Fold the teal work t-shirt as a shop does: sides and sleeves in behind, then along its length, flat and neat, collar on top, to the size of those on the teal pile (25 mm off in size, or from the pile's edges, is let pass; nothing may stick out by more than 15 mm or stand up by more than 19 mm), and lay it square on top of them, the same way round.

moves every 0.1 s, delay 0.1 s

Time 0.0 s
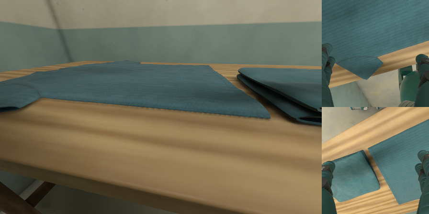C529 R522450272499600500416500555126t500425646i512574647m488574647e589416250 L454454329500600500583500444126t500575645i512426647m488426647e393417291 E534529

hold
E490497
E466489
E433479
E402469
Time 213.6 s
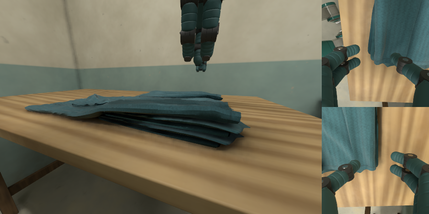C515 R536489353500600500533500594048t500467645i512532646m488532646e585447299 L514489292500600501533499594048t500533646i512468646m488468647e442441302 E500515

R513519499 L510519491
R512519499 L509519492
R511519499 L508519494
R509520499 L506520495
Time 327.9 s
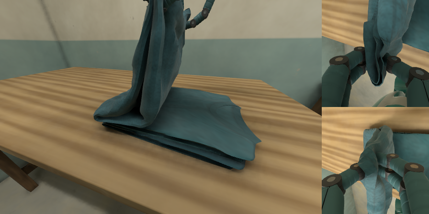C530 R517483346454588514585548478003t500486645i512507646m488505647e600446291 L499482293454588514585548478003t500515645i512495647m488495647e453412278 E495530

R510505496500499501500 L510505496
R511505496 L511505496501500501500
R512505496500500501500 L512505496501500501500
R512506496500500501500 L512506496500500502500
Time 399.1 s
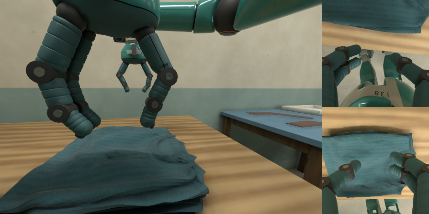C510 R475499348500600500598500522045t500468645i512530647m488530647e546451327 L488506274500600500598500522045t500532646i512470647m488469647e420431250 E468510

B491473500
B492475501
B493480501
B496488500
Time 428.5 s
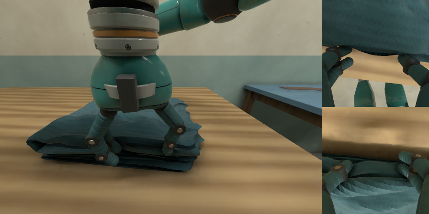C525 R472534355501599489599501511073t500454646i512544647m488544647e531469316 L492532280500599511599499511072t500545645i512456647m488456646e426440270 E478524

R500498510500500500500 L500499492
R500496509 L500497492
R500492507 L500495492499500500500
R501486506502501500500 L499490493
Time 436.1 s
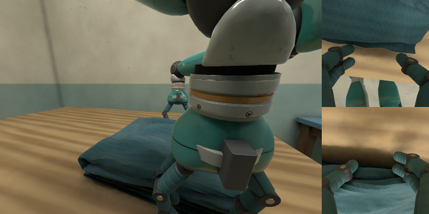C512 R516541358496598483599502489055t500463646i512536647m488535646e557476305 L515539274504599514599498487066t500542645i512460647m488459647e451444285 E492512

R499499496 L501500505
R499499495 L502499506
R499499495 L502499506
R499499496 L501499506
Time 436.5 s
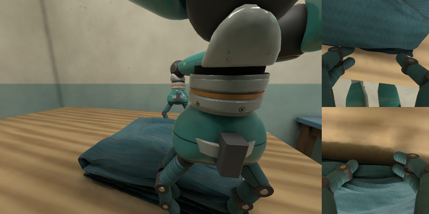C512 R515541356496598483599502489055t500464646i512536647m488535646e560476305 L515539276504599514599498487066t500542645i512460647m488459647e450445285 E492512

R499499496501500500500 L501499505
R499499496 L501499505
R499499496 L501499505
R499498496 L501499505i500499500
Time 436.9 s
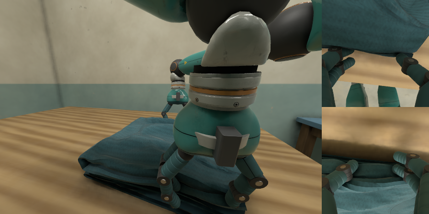C512 R515540355496599484599502489055t500464646i512536647m488535646e563476305 L516539279504599513599498487066t500542645i512459647m488459647e450445285 E492512

R499498496 L501499505
R500498497t500499500 L501499504
R500499497 L501499503
R499499497 L501499503
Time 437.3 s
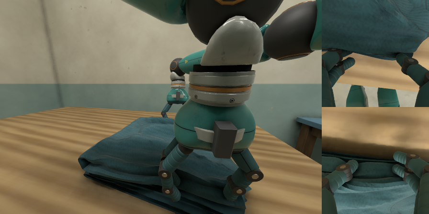C512 R515539353496599484599502489055t500463646i512536647m488535646e564475305 L516538280504599514599498487066t500542645i512459647m488459647e450445285 E492512

hold
L500500502
L500500501
hold
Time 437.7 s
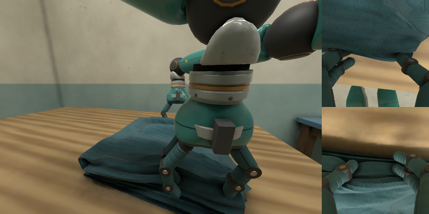C512 R514539353496599484599502489056t500463646i512536647m488535646e565475305 L516538281504599514599498487066t500542645i512459647m488459647e449445285 E492512

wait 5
R500500501t500493500i500506500m500507500 L500500498t500503500i500496500m500497500
R501500503499500500500t500489499i500508500m500509500 L500500496501500501500i500495500
R502500506t500489499 L499500494i500496500
R502499508t500492499 L498500492i500499500
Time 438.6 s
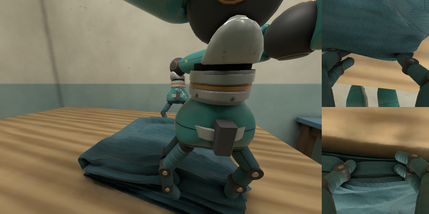C512 R515539353496598483599502489065t500458645i512540647m488540647e564475305 L516538280503599514599499487070t500544645i512457647m488457647e450445285 E492512

R502499509t500499500 L498500491t500501500
R502498508t500502501 L498498490
R501494508501501500500t500503501 L497496490499500500500
R501489508503502500500 L497494490
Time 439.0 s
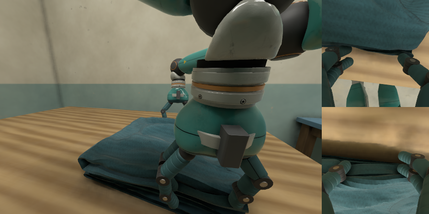C512 R515539357496598482599502489074t500452645i512544647m488544646e560475305 L516538277503599514599499487072t500545645i512455647m488456647e451444285 E492512

R501485506504502499500 L496489491498500500500
R501482504504502498500 L495485493497501501500
R500481502503502499500 L495483496497501501500
R498481499503501499500 L494484499497501501500e491489497
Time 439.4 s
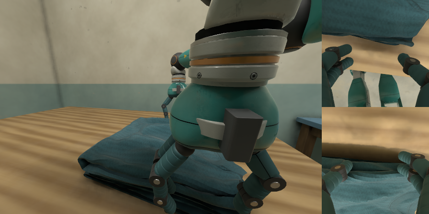C512 R516534359496599487599502486073t500454646i512544647m488544646e561471306 L514534273503599512599499487072t500545645i512455647m488456647e448441284 E492512

R498481497503501499500 L493484502
R497479497503501499500 L491483503498501500500
R497481495502501499500 L489484504497501501500
R496478495503501500500 L488483505
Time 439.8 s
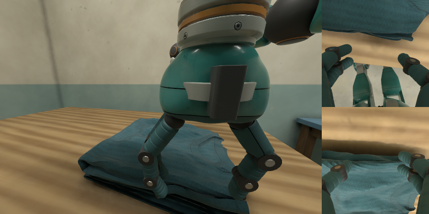C512 R515525359498600492599501484073t500454646i512544647m488544646e563467305 L510527273502600508599499485072t500545645i512455647m488456647e443437283 E492512

R496479494502501500500 L488483505498501501500
R497479494502501499500 L488483505498501501500
R497480494 L488484505498501500500
R496482495501501500500 L489485505498501500500
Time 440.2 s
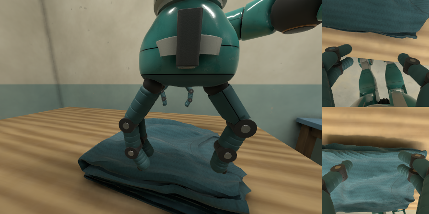C512 R514515356499600496598500483073t500454646i512544647m488544646e566462305 L505519275501600505599500483072t500545645i512455647m488456647e435434281 E492512

R497483495502501500500 L489486505498500501500
R498484494 L491486505498500501500
R497484493 L492487505
R497486494501501500500 L493489505499501500500
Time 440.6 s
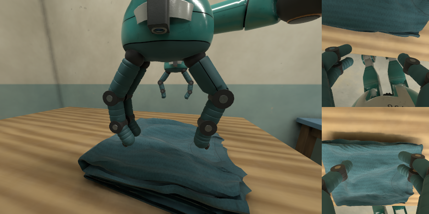C512 R512508354499600498598501482073t500454646i512544647m488544646e567457304 L500512277501600502598500482072t500545645i512455647m488456647e429432279 E492512

R497488495 L493490504
R498489495 L494491504
R498491495 L495493504499500501500
R498493496 L496494503
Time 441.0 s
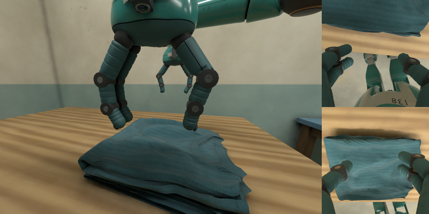C512 R511502351499600499598501481073t500454646i512544647m488544646e568455304 L497508279501600502598500481072t500545645i512455647m488456647e425431278 E492512

R499495498500500499500 L497496502
R500496498 L498497502
hold
hold
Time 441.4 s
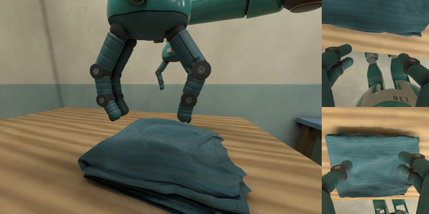C512 R511500350500600499598500481073t500454646i512544647m488544646e568453303 L496506280500600501598500481072t500545645i512455647m488456647e423431277 E492512

hold
E493508
E473528
E451550
E443557
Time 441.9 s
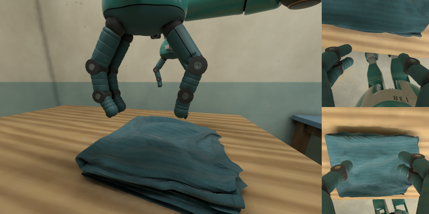C514 R506499350500600499599500484073t500454646i512544647m488544646e565452306 L494505280500600501599500485072t500545645i512455647m488456647e422429274 E490514

E457543
R499500500
hold
hold
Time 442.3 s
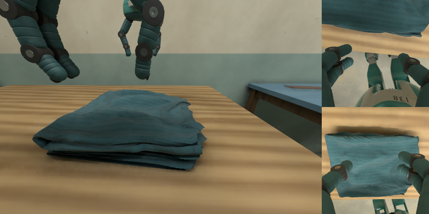C526 R481493349500600499600500504073t500454646i512544647m488544646e547447318 L483499278500600501600500504072t500545645i512455647m488456647e413424259 E479525

hold
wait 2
R499504499
R497508497
R494511495
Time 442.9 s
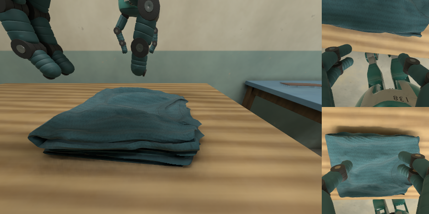C526 R479493349500600499600500505073t500454646i512544647m488544646e546447318 L482499278500600501600500505072t500545645i512455647m488456647e413424258 E478526

R492513494501500501500
R492516492
R492517492
R491517492
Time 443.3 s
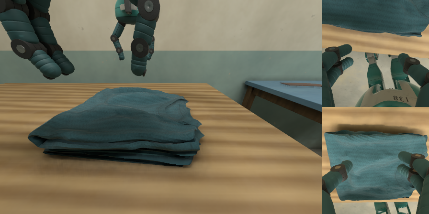C526 R477499347500600500600500505073t500454646i512544647m488544646e546449319 L482499278500600501600500505072t500545645i512455647m488456647e413424258 E478526

R491517492
R492516493
R493514494
R494512495
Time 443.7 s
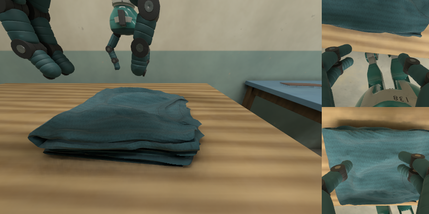C526 R473506343499600500600501505073t500454646i512544647m488544646e544453319 L482499278500600501600500505072t500545645i512455647m488456647e413424258 E478526

R495509496
R497505498
hold
hold
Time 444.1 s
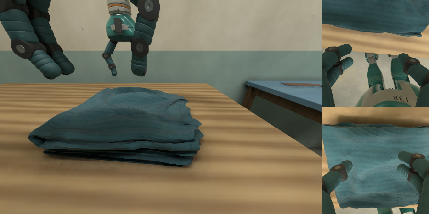C526 R471510341500600500600500505073t500454646i512544647m488544646e542455319 L482499278500600501600500505072t500545645i512455647m488456647e413424258 E478526

hold
R500501500t500508500i500492500m500491500
R500503500t500512500i500488500m500488500
R500505500t500512500i500488500m500488500
R500506500t500512500i500488500m500488500
R500508499t500502500i500498500m500498500
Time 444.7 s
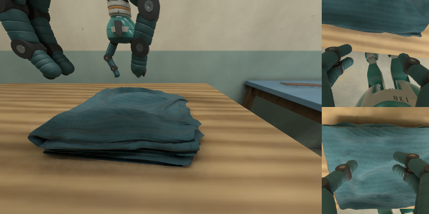C526 R471512342499600500600501505053t500464646i512534647m488534647e542456319 L482499278500600501600500505072t500545645i512455647m488456647e412424258 E478526

R499511499t500507498i500494499m500494499
R499513500t500502500i500499500m500499500
R500513500t500507499i500495499m500495499
R500513500t500502500i500498500m500498500
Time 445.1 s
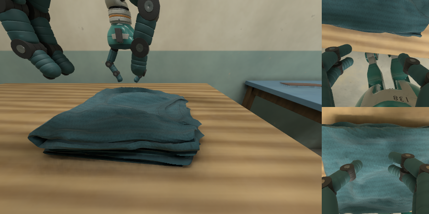C526 R470516341499600500600501505039t500472645i512528646m488528646e542458319 L482499278500600501600500505072t500545645i512455647m488456647e413424258 E478526

R499514500t500503500i500496500m500497500
R500515500t500499501i500501501m500501501
R500515500i500500501m500500501
R500514500i500501500
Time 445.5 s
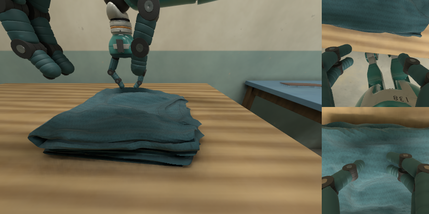C526 R470522341500600500600500505034t500474645i512525647m488525646e542461319 L482499278500600501600500505072t500545645i512455647m488456647e413424258 E478526

R500513500
R500512500
R499511500
R499509500500499500500
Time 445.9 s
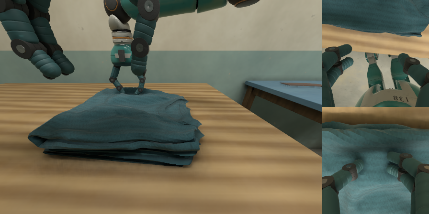C526 R470528341500600500600500505036t500473646i512526647m488526647e542464319 L482499278500600501600500505072t500545645i512455647m488456647e412424258 E478526

R499508500
R500506500
R500504499
hold
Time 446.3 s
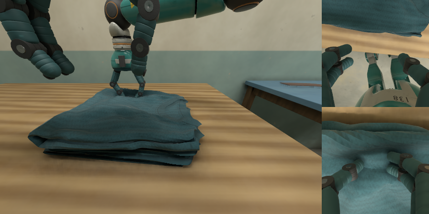C526 R470531341500600500600500505036t500473646i512526647m488526647e541466319 L482499278500600501600500505072t500545645i512455647m488456647e412424258 E478526

R500501500m500500499
hold
Rt500500499
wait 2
R500499501500501499500
R500497501
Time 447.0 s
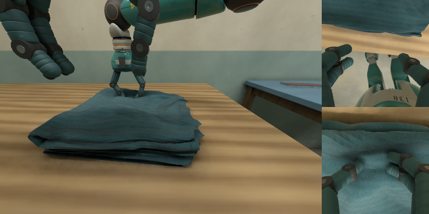C526 R470532341500600500600500505036t500473645i512526647m488526646e541466319 L482499278500600501600500505072t500545645i512455647m488456647e412424258 E478526

R500493500i500499500m500501500
R501490500t500503500i500497500m500498500
R501486501t500506499i500494499m500495500
R501483501t500507498m500495499
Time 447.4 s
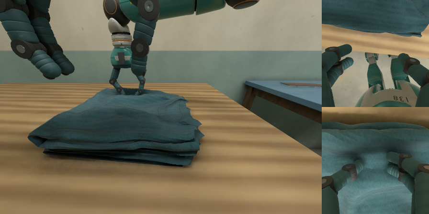C526 R470528341501600500600499504033t500475645i512524646m488525646e541465319 L482499278500600501600500505072t500545645i512455647m488456647e413424258 E478526

R501480501t500505499i500496499
R502479502t500495502i500504501m500503501
R503478503
R504477504t500494501i500505501m500504501
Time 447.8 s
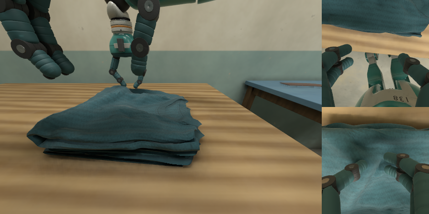C526 R471520342500600500600500505029t500477645i512522646m488523646e542461319 L482499278500600501600500505072t500545645i512455647m488456647e413424258 E478526

R505476505
R506476505
R507476505
R507477506
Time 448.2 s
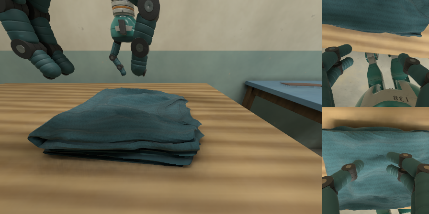C526 R473509344500600500600500505036t500473645i512525647m488526647e543455319 L482499278500600501600500505072t500545645i512455647m488456647e413424258 E478526

R507478507
R508480507
R508481506
R507484506
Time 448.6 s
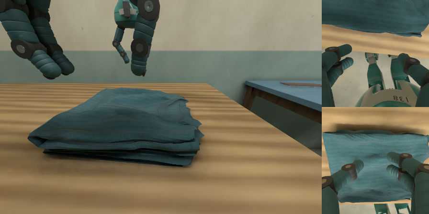C526 R477500347500600500600500505036t500473645i512526647m488526647e545451319 L482499278500600501600500505072t500545645i512455647m488456647e413424258 E478526

R506486505
R506489504
R504492504
R503495503
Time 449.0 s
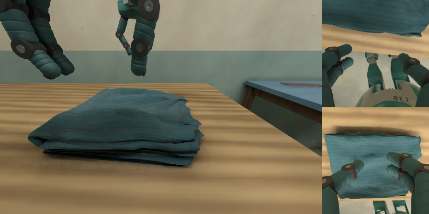C526 R479494349500600500600500505036t500473645i512526647m488526647e546448318 L482499278500600501600500505072t500545645i512455647m488456647e413424258 E478526

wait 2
R500500500
hold
E502498
E517483
E539461
